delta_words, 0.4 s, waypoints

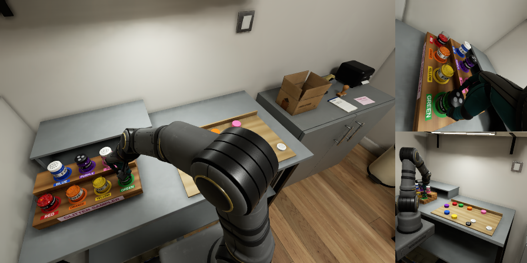R -261 536 341, 0 100 0, -93 0 37, 30, tips 13 10 105, 13 68 105, 5 37 60. Base. Camera 1485, 0 71 70, 100 0 0

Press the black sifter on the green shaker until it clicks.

R right 8 up 19 near 3 open 1t500500500i500500500m500499503 B500500500
